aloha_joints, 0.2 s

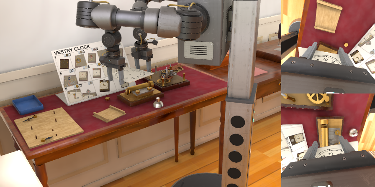R joints 100 7 -112 120 -69 0 134, 392 -85 149, -1 -6 -100, -92 40 -1, 70. L joints 97 13 -109 106 -71 3 69, 468 89 151, -1 -2 -100, 92 -40 0, 70. Torso joints 767. Base. Camera -242 1477 738, 36 -85 -39, -93 -37 -5
[1.695, 0.227, -1.898, 1.854, -1.232, 0.046, 1.205, 0.64, 1.747, 0.121, -1.962, 2.097, -1.213, 0.006, 2.344, 0.64, 0.767, 0.000, 0.000, 0.000]

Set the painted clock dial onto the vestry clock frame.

[1.689, 0.219, -1.885, 1.863, -1.213, 0.042, 1.208, 0.64, 1.746, 0.130, -1.953, 2.094, -1.201, 0.000, 2.345, 0.64, 0.767, 0.000, 0.000, 0.000]
